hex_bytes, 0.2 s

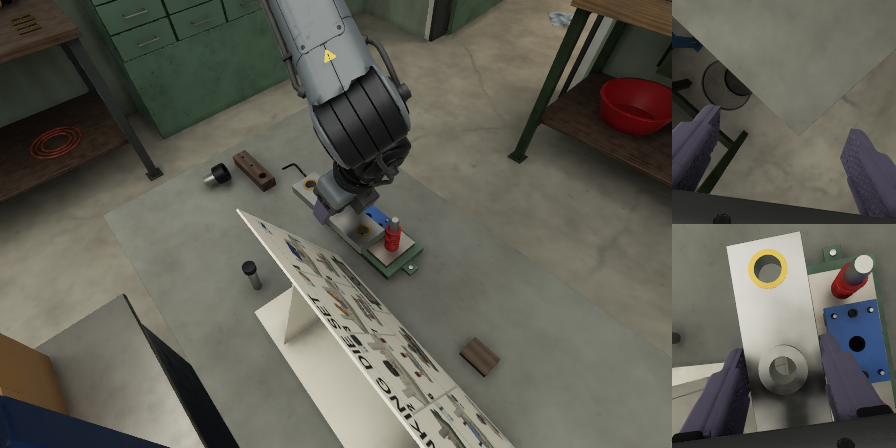R -25 482 410, -27 91 31, 76 1 65, 54. L 402 296 161, -14 99 -8, 27 11 96, 94. Base. Camera 627, -4 79 61, 100 5 0

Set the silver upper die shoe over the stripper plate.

7FD8C8800800800800887800800800800800800000800800800
